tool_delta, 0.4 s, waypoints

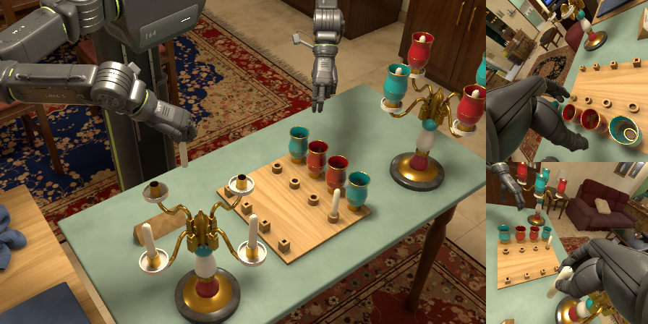R -137 720 890, 7 94 32, 99 -2 -17, 9, tips 13 27 104, 20 48 105, 5 50 105, -9 36 47, -18 35 42. L 193 837 1181, 0 100 0, 9 0 100, 68, tips 13 1 105, 20 -79 106, 5 -79 105, -8 -33 56, -18 -33 50. Base. Camera 1090, 0 67 74, 100 1 0

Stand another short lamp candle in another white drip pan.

R442456436500500500491t501511496i500495498m500495497r500500500l500500500 L500500500500500500501t500500500i500500500m500500500r500500500l500500499 B500500500
